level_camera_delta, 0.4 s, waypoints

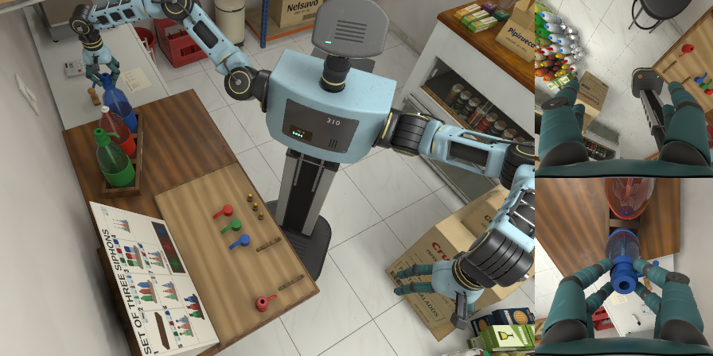R -502 878 950, -2 100 0, -97 -2 -25, 25, tips 19 -21 131, 19 20 131, -19 20 131, -19 -21 131. L 390 720 191, 0 100 0, -94 0 35, 112, tips 19 66 131, 19 -66 131, -19 -66 131, -19 66 131. Base. Camera 1165, 5 84 54, 100 -7 0

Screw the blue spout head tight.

R500478500500478500504t499499500i500503501m500502500r500499500 L500500500 B500500500
